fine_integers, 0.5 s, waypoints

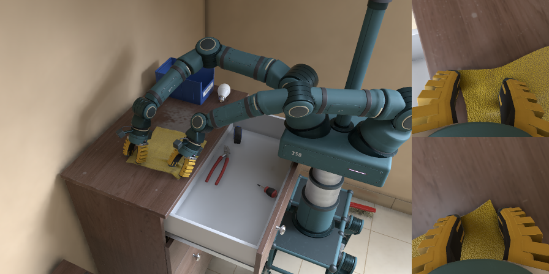R 408 -681 200, 41 -9 -91, -24 -97 -1, 43. L 396 -499 200, 54 -27 -80, -43 -90 1, 48. Camera 1223 6 1173, -69 -33 -65, -43 91 0
40771,-68120,19994,30067,-3623,6650,4307,39589,-49901,20047,27746,-6313,9268,4768

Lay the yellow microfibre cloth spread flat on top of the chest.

39237,-68303,27854,29779,-3828,7031,5706,39636,-46805,27074,27740,-6616,9194,5711
